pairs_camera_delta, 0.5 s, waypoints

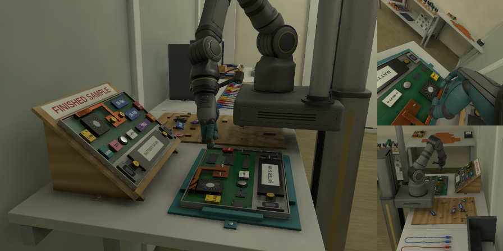R 57 42 718, 17 91 38, -24 41 -88, 16, tips 14 20 91, 14 59 92, 6 36 63. Base. Camera 1124, -1 -95 -30

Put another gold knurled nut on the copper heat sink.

position x=-57 y=-86 z=+192 rotation rx=+1.6 ry=-0.7 rz=-2.3 grip=+1 thumb thumb_x=+0 thumb_y=+0 thumb_z=+0 index index_x=+0 index_y=+0 index_z=+0 middle middle_x=+0 middle_y=+0 middle_z=+0 | base forward=+0 left=+0 turn_left=+0.0
